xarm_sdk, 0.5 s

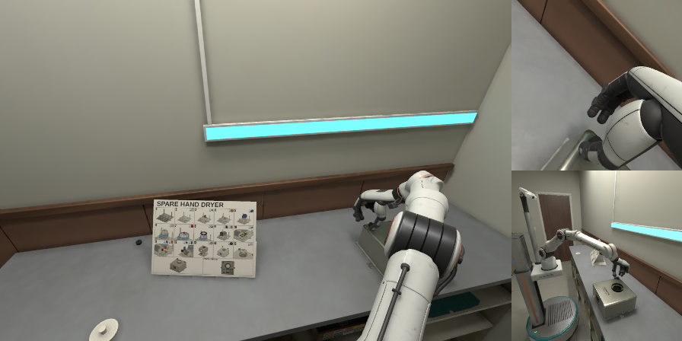R 615 -508 145, 2 0 -100, 98 21 2, 44, tips 22 31 177, 34 96 178, 9 96 178, -14 57 93, -30 55 84. Base. Camera 30 132 776, 86 -21 -47, -24 -97 0
arm.set_servo_cartesian([615.0, -508.3, 144.5, 178.7, 0.2, 102.3])
arm.set_gripper_position(273)
arm.move_thumb(22.3, 30.7, 177.4)
arm.move_index(34.0, 95.7, 177.7)
arm.move_middle(8.8, 95.9, 177.7)
arm.move_ring(-14.1, 57.4, 93.4)
arm.move_little(-30.1, 55.1, 84.5)
base.move(0.0, 0.0, 0.0)

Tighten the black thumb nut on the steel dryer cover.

arm.set_servo_cartesian([632.2, -505.2, 144.9, 178.5, 0.2, 102.4])
arm.set_gripper_position(189)
arm.move_thumb(21.1, 44.4, 174.8)
arm.move_index(34.0, 96.4, 177.7)
arm.move_middle(8.8, 95.8, 177.7)
arm.move_ring(-14.2, 57.5, 93.5)
arm.move_little(-29.7, 55.0, 84.3)
base.move(0.1, -0.2, 0.0)
